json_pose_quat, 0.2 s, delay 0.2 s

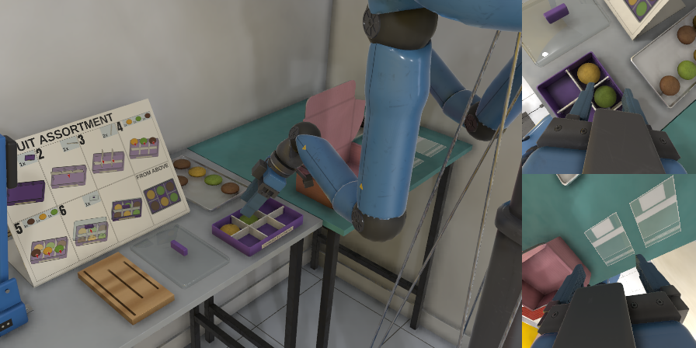R 578 -239 127, 0 0 -100, 0 -100 0, 94. L 466 306 57, 25 52 -82, 90 -44 0, 53. Base. Camera -625 843 849, 77 -40 -50, -45 -89 3
{"right": {"position": [0.578, -0.239, 0.127], "rotation": [0.000, 1.000, 0.000, -0.001], "gripper": 0.094}, "left": {"position": [0.466, 0.306, 0.057], "rotation": [0.158, -0.809, -0.505, -0.257], "gripper": 0.053}, "base": [0.000, 0.000, 0.000]}

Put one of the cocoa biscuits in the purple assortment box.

{"left": {"position": [0.496, 0.302, 0.069], "rotation": [0.129, -0.859, -0.413, -0.272], "gripper": 0.058}}
